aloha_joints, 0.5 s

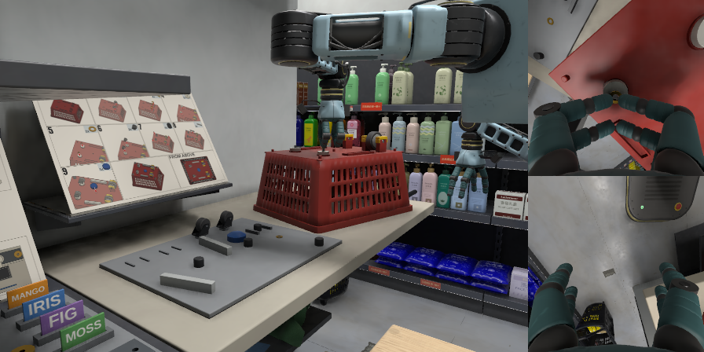R joints -12 14 7 126 17 -115 -87, 334 -301 46, 0 0 -100, 0 100 0, 112, tips 19 -66 131, 19 66 131, -19 66 131, -19 -66 131. L joints 92 51 -95 112 -90 86 28, 441 184 194, 0 0 -100, 84 -54 0, 5, tips 19 10 109, 19 -11 110, -19 -9 108, -19 8 109. Torso joints 742. Base. Camera -363 887 303, 84 -51 -17, -52 -85 0
[1.604, 0.899, -1.654, 1.947, -1.574, 1.508, 0.481, 0.04, 0.019, 0.010, 0.109, 0.019, -0.011, 0.110, -0.019, -0.009, 0.108, -0.019, 0.008, 0.109, -0.203, 0.250, 0.128, 2.194, 0.297, -2.001, -1.522, 1.00, 0.019, -0.066, 0.131, 0.019, 0.066, 0.131, -0.019, 0.066, 0.131, -0.019, -0.066, 0.131, 0.742, 0.000, 0.000, 0.000]

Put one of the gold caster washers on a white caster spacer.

[1.589, 0.900, -1.661, 1.946, -1.590, 1.493, 0.480, 0.00, 0.019, 0.008, 0.108, 0.019, -0.007, 0.107, -0.019, -0.007, 0.107, -0.019, 0.007, 0.107, -0.202, 0.250, 0.128, 2.193, 0.297, -2.001, -1.522, 1.00, 0.019, -0.066, 0.131, 0.019, 0.066, 0.131, -0.019, 0.066, 0.131, -0.019, -0.066, 0.131, 0.742, 0.000, 0.000, 0.000]
